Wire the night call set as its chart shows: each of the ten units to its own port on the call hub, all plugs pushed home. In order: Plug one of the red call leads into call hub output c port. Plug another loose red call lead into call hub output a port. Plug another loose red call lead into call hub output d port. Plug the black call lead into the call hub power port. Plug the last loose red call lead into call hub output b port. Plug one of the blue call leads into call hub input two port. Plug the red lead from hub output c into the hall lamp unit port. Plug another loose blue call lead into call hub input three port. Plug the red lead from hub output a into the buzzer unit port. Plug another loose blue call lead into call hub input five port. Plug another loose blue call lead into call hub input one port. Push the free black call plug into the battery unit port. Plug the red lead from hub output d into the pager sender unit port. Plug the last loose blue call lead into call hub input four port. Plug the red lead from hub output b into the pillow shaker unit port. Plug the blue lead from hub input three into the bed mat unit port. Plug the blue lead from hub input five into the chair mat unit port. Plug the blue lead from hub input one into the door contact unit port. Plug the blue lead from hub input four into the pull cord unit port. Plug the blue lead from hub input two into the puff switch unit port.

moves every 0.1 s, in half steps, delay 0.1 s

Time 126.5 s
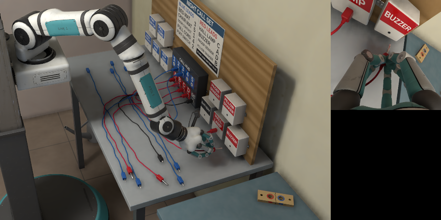C538 R557788562576560525511525404005t500491642i507498641m505507642r496513644l489489644e459664571

R528508514501482497500
R528506514
R518500512
hold
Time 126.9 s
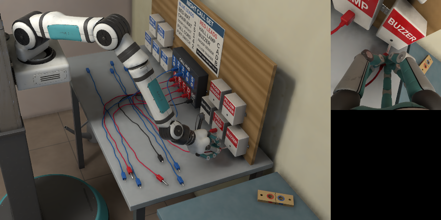C538 R563790565574559531519526405005t500491642i507498641m505507642r496513644l489490644e461670572

hold
hold
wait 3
R496496502
hold
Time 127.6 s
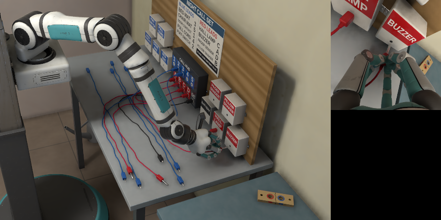C538 R562790565574559531519526405005t500491642i507498641m505507642r496513644l489490644e461670572

hold
hold
R502498506
R508496508
R508496508
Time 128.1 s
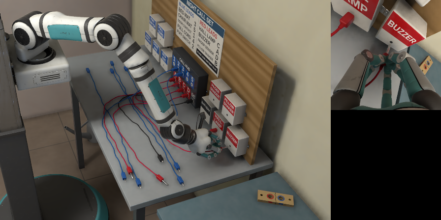C538 R563790566574559531519526405005t500491642i507498641m505507642r496513644l489490644e462670572

R506496504
R506498504
R509498505
R509498507
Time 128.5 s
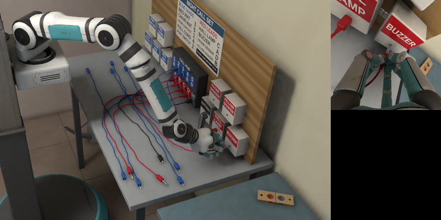C538 R565790567574559531519526405005t500491642i507498641m505507642r496513644l489489644e462671573

R507498506
R504498505
hold
hold
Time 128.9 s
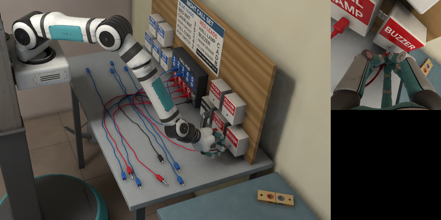C538 R567790567574559531519526405005t500491642i507498641m504507642r496513644l489489644e463672574

hold
R499496503
R502496504
R507498506
R511498506
R515498509
R515498509
